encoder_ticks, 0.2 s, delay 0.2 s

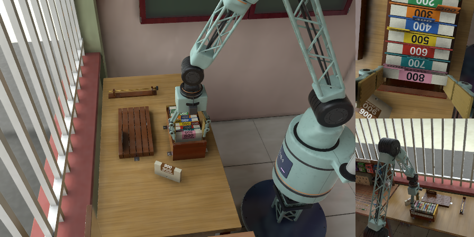R joints 8 27 129 0 25 82, 590 -83 133, -1 0 -100, -100 0 1, 120. Torso joints 91. Base. Camera 798 876 1156, -12 -71 -69, -99 14 2
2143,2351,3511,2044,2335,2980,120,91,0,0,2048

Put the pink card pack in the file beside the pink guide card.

2140,2364,3519,2031,2310,2995,117,91,0,0,2048
